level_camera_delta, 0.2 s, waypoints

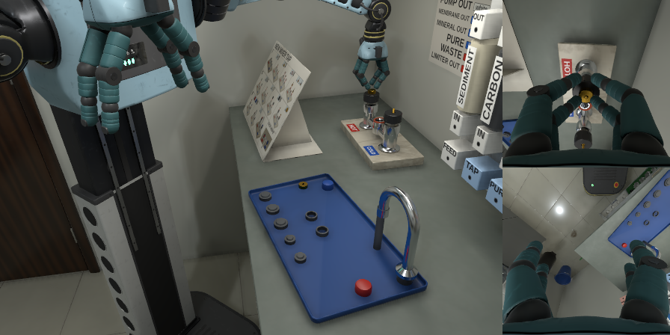R -126 141 411, 0 100 0, 61 0 79, 112, tips 19 -66 131, 19 66 131, -19 66 131, -19 -66 131. L 349 415 1179, 0 100 0, 99 0 14, 11, tips 19 14 131, 19 -14 131, -19 -14 131, -19 14 131. Base. Camera 586, -4 51 86, 100 7 0

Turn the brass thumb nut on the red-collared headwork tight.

R500500500 L490500495500429500501t500501500i500500500m500499500r500500500
